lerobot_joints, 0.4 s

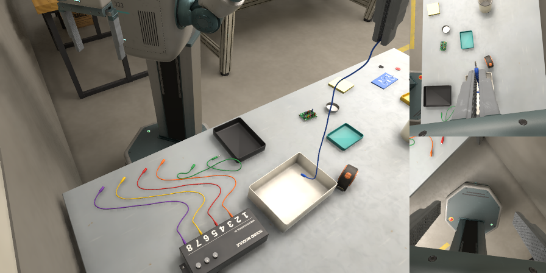R joints 142 15 -103 120 -43 71 -90, 362 6 331, 0 0 -100, 0 -100 0, 128. L joints -13 142 1 61 -59 114 -58, 403 686 517, -34 23 -91, 57 82 0, 5. Torso joints 636. Camera 973 539 793, -63 -22 -74, -32 95 -1
{"right_j1.pos": 141.9, "right_j2.pos": 15.2, "right_j3.pos": -103.3, "right_j4.pos": 119.7, "right_j5.pos": -43.3, "right_j6.pos": 71.0, "right_j7.pos": -89.9, "right_grip.pos": 100, "left_j1.pos": -13.4, "left_j2.pos": 141.5, "left_j3.pos": 0.6, "left_j4.pos": 60.6, "left_j5.pos": -58.8, "left_j6.pos": 113.9, "left_j7.pos": -58.4, "left_grip.pos": 4, "t1.pos": 635.7}

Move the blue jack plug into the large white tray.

{"right_j1.pos": 141.9, "right_j2.pos": 15.2, "right_j3.pos": -103.3, "right_j4.pos": 119.7, "right_j5.pos": -43.3, "right_j6.pos": 71.0, "right_j7.pos": -89.9, "right_grip.pos": 100, "left_j1.pos": -10.7, "left_j2.pos": 135.3, "left_j3.pos": -1.8, "left_j4.pos": 75.5, "left_j5.pos": -58.5, "left_j6.pos": 103.9, "left_j7.pos": -45.4, "left_grip.pos": 0, "t1.pos": 635.7}
